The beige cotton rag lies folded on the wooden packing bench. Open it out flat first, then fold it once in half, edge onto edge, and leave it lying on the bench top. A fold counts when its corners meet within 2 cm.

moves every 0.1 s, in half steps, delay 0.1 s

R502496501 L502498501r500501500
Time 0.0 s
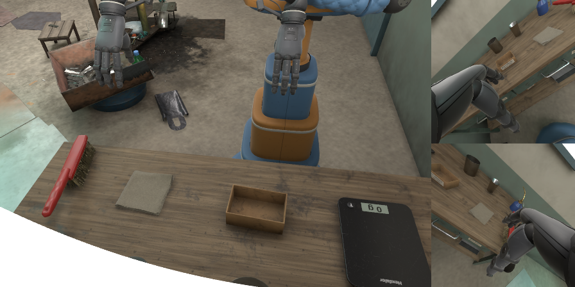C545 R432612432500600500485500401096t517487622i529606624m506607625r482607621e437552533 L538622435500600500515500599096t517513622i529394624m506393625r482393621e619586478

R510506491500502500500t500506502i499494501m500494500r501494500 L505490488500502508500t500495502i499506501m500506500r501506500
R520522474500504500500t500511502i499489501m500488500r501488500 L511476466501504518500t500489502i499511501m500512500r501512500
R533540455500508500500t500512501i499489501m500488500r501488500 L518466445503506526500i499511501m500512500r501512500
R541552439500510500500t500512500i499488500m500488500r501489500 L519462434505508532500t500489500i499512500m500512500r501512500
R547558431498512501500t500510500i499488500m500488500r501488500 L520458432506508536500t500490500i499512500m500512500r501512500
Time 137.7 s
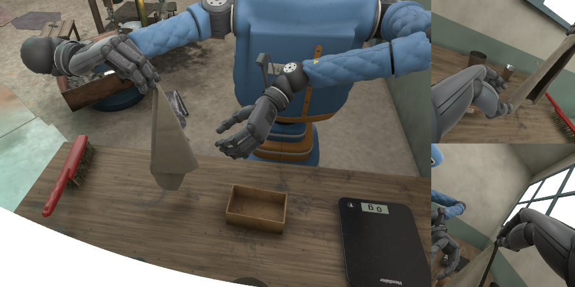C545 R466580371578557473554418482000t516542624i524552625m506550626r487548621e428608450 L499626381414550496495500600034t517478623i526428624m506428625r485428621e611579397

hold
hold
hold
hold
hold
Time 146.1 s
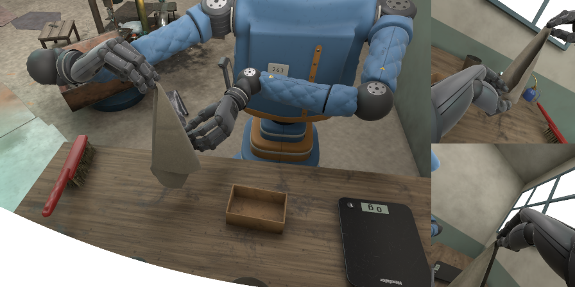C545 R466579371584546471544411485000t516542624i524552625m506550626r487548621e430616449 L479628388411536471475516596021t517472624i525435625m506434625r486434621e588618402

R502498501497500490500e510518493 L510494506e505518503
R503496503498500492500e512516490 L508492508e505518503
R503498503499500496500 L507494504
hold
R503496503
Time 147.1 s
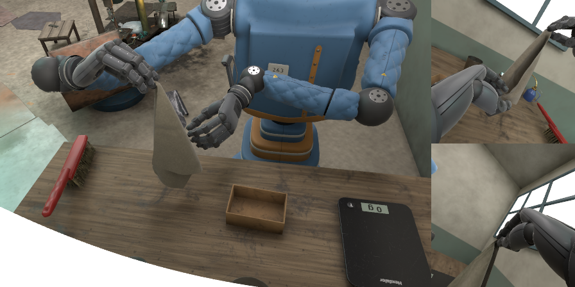C545 R466579371587539470537408487000t516542624i524552625m506550626r487548621e432621449 L481628388411536471475516595021t517472624i525435625m506434625r486434621e590622402

hold
hold
hold
hold
hold
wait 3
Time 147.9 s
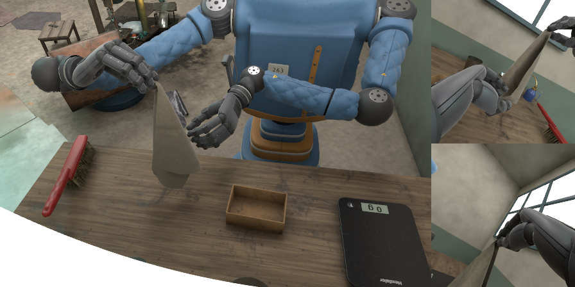C545 R466579371587539470537408487000t516542624i524552625m506550626r487548621e432621449 L481628388411536471475516595021t517472624i525435625m506434625r486434621e590622402

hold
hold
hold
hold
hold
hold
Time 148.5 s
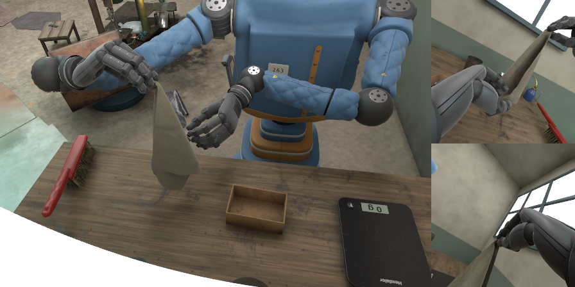C545 R466579371587539470537408487000t516542624i524552625m506550626r487548621e432621449 L481628388411536471475516595021t517472624i525435625m506434625r486434621e590622402

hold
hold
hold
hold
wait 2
L505496496501498502500
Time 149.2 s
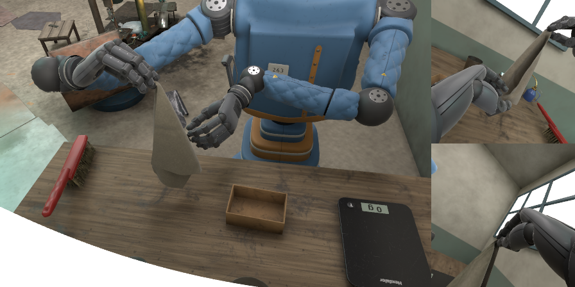C545 R466579371587539470537408487000t516542624i524552625m506550626r487548621e432621449 L481628388411536471475516595021t517472624i525435625m506434625r486434621e590622402

L506494492501494502500
L504498491500492500500
L500502492500494500500
L494504493500494500500
L488504495500494500500e481514514
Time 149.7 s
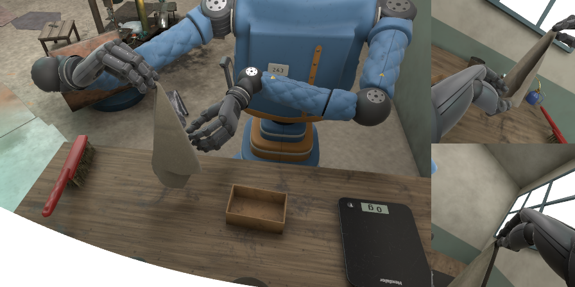C545 R466579371587539470537408487000t516542624i524552625m506550626r487548621e432621449 L481628386413536467470516594021t517472624i525435625m506434625r486434621e589622402

L486504496e482520516
L487502497e487518512
L491502498
L494500502
hold
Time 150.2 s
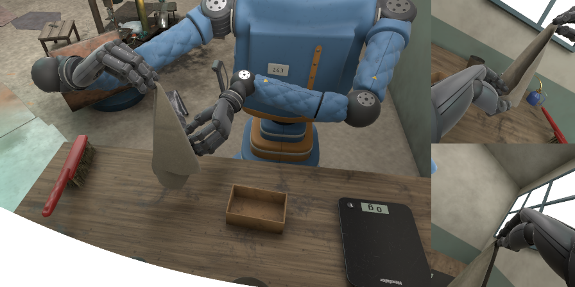C545 R466580371587539470537408487000t516542624i524552625m506550626r487548621e432621449 L477630384414536465468516594021t517472624i525435625m506434625r486434621e585626405

hold
L502498501
hold
hold
hold
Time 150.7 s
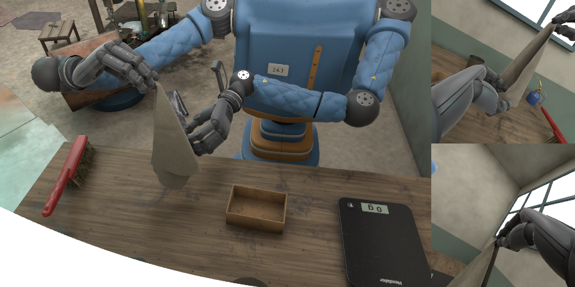C545 R466579371587539470537408487000t516542624i524552625m506550626r487548621e432621449 L477630385414536465468516594021t517472624i525435625m506434625r486434621e584626406

L502496501
hold
hold
hold
hold
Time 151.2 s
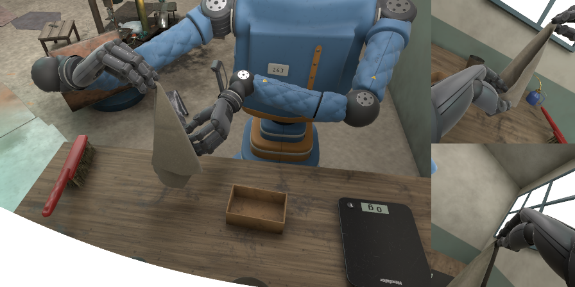C545 R466579371587539470537408487000t516542624i524552625m506550626r487548621e432621449 L477630385414536465468516594021t517472624i525435625m506434625r486434621e584626406

hold
hold
hold
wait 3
L502498501t500496500i500504500m500504500r500504500
L502498499t500495500i500505500m500506500r500505500
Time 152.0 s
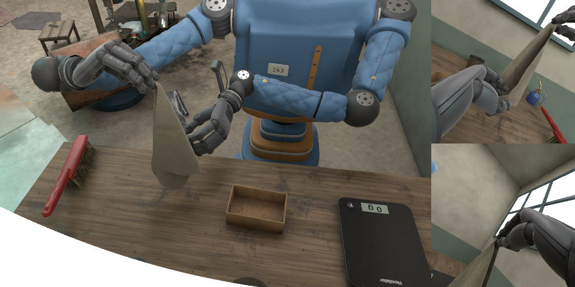C545 R466579371587539470537408487000t516542624i524552625m506550626r487548621e432621449 L477630385414536465468516594021t517472624i525435625m506434625r486434621e584626406

Lt500495500i499505500r500505500
L501498502t500495500i499506500m500506500r501506500
Lt500496500i499506500m500506500r500506500
Lt500496500i499506500m500506500r501506500
Lt500496500i499506500m500506500r501506500
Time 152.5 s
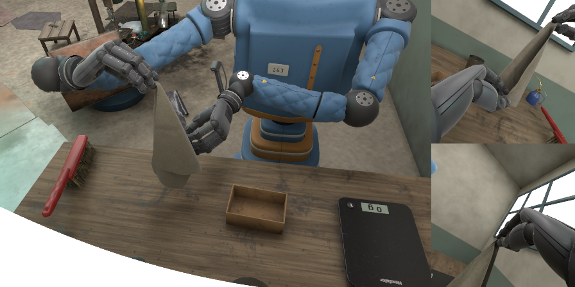C545 R466579371587539470537408487000t516542624i524552625m506550626r487548621e432621449 L477630384414536465468516594004t517464624i524443625m506444625r487443621e584626406

Lt500495500i499506500m500506500r501506500
Lt500495500i499507499m500506500r501506500
Lt500495499m500505499r500505499
Lt500494499
Lt501490497i499507498m500504498
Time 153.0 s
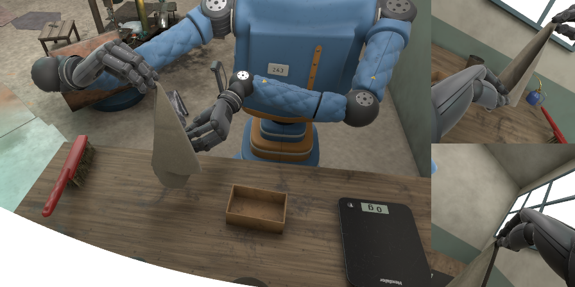C545 R466579371587539470537408487000t516542624i524552625m506550626r487548621e432621449 L477630384414536465468516594000t517462624i524448625m506450626r487451621e584626406

Lt502483494i499511496m500506497
Lt503477491i499515494m500508496
hold
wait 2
R502496501506510507500e497502505 L510492497491504490500
R499496498512520511500 L519484495484510482500
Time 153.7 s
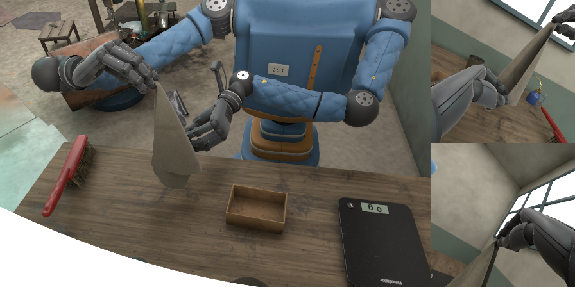C545 R466580371586540470538408486000t516542624i524552625m506550626r487548621e432621449 L477630384414536465469517594000t517462624i524449625m506451625r487452621e584626406

R495494497512524513500 L529478492483512478500
R493494496513524515500 L534476488485514477500
R490494493515526515500 L535474484485514477500
R487498489515526515500 L536472480485512477500t503477491e543454475
R480500489515524515500 L531470477483512478500e542450478
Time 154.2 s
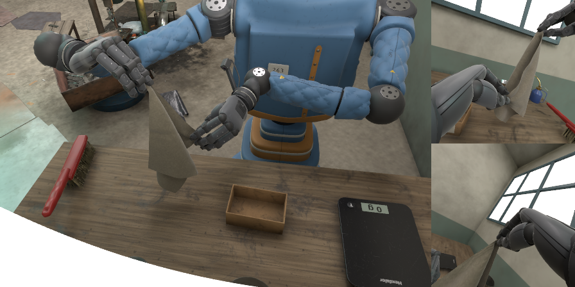C545 R463580368571556458543417464000t516542624i524552625m506549625r487548621e426617456 L485625380419549468486536592000t516461624i524449625m506451625r487452621e594618399

R475500486514524513500 L526468474483514478500e539452483
R473502485512524513500 L520468467483514476500e532450487
R468504484512522513500 L514466463482514474500
R464508483512522513500 L508468460483514476500
R464512481512522513500 L501468458483512476500
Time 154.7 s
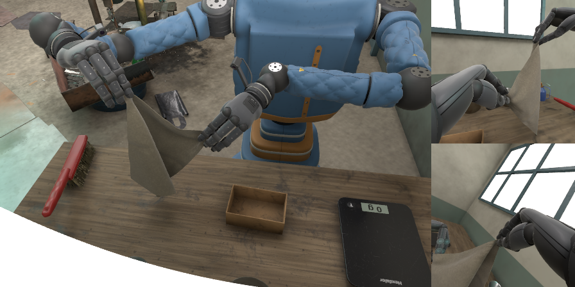C545 R454582364554569452543429445000t516542624i524552625m506549625r487548621e423611460 L490617371428562469508552585000t516461624i524449625m506451625r487452621e604604395

R464516481514522513500 L498468455483512476500
R464520481514522513500 L494468456483514476500e497448505
R468524482512520513500 L494470456485512477500e491450507
R470528483510518512500 L490472457486512481500e486460508
R472536483509516510500 L491478459487510483500
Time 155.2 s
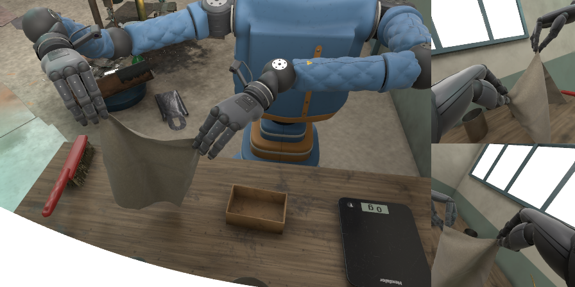C545 R443589358535581453538441428000t516542624i524552625m506549625r487548621e423606460 L488610358439572467530560574000t516461624i524449625m506451625r487452621e604590395

R474536482507516509500 L491480461487510483500
R479536485507514509500 L490482465489510482500
R484536486508514508500 L491482467487508483500
R488532487508514508500 L492486473487508483500e475500507
R491528490509514510500 L494488479487510483500e478510504
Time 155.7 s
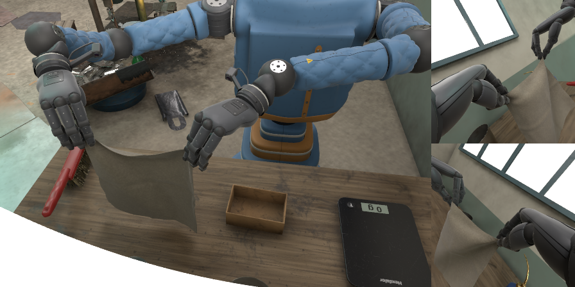C545 R435600353522587455531450419000t516542624i524552625m506549625r487548621e423607460 L485606347449577462547562563000t516461624i524449625m506451625r487452621e599582398

R494520493509514510500 L496492485489510484500e478508504
R497512497507514509500 L499492488489508484500e481504505
R499504498 L501496496491506490500
R501500502501504502500t503522491 L502496501
R502496501
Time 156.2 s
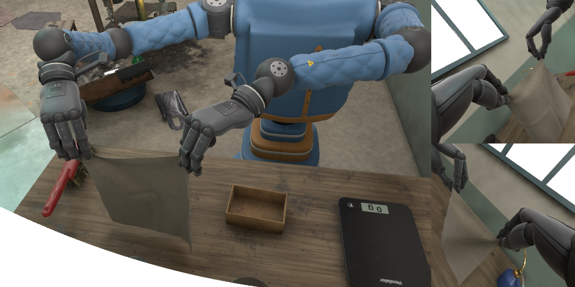C545 R433605351512590459525457413000t516542624i524552625m506549625r487548621e423606460 L484605344456580459559560553000t516461624i524449625m506451625r487452621e595583399

R503496503500500500500
hold
hold
hold
L503498503
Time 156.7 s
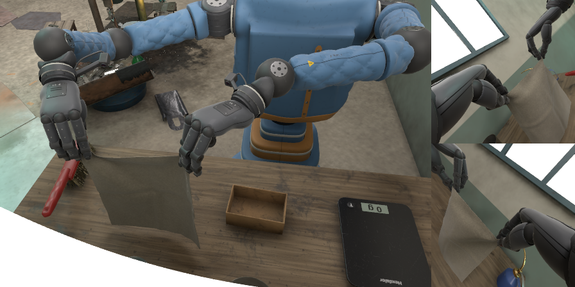C545 R433605351512590459525457413000t516542624i524552625m506549625r487548621e423606460 L484605344455580459559561553000t516461624i524449625m506451625r487452621e595583399

hold
hold
hold
hold
hold
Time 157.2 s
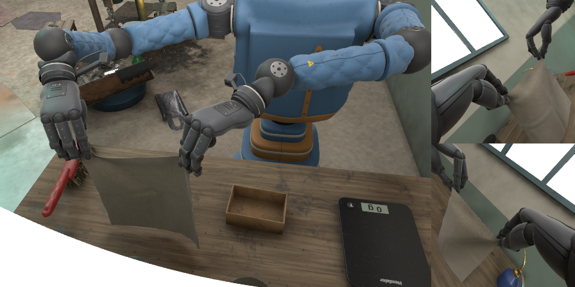C545 R433605351512590459525457413000t516542624i524552625m506549625r487548621e423606460 L484605344455580459559561553000t516461624i524449625m506451625r487452621e595583399

hold
hold
hold
hold
hold
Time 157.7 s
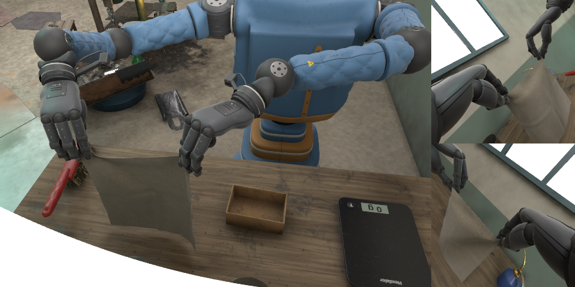C545 R433605351512590459525457413000t516542624i524552625m506549625r487548621e423606460 L484605344455580459559561553000t516461624i524449625m506451625r487452621e595583399

hold
hold
hold
hold
hold
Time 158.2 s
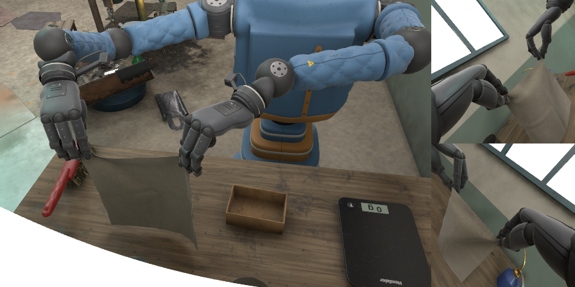C545 R433605351512590459525457413000t516542624i524552625m506549625r487548621e423606460 L484605344455580459559561553000t516461624i524449625m506451625r487452621e595583399

hold
hold
R506514521 L507516523502498499500e506528492
R510532543 L508534543502496499500e515544487
R508546558498500499500 L510548557502494499500e518542489
R510552566495498497500 L511552568500492500500e512536492
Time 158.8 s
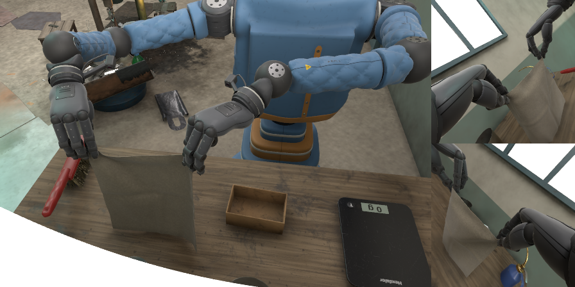C545 R434610357512590458525457413000t516542624i524552625m506549625r487548621e421608466 L485610349457580459558560555000t516461624i524449625m506451625r487452621e597587397

R511556570495498497500 L511556570500492500500e507536494
R511556570496500499500 L511556568502492499500
R511558568496500499500 L510560566501492498500
R512560565493500498500 L510560566501492498500e490552501
R512560565493500498500 L510560566502490499500e487564504
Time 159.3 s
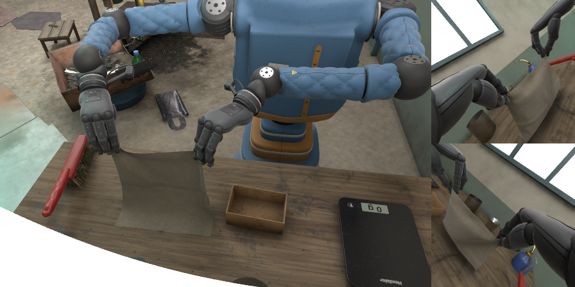C545 R437627375513588454525452416000t516542624i524552625m506549625r487548621e416605491 L487627368460581456554559560000t516461624i524449625m506451625r487452621e599597396

R512558563493498498500 L510560564502490499500e484572509
R509552554493498498500 L507554554501490498500e483572513
R506548544495500497500 L506548544501490498500
R507544540495500497500 L507544540500492500500e483552515
R506536536496500499500 L506536536500494500500e488554516
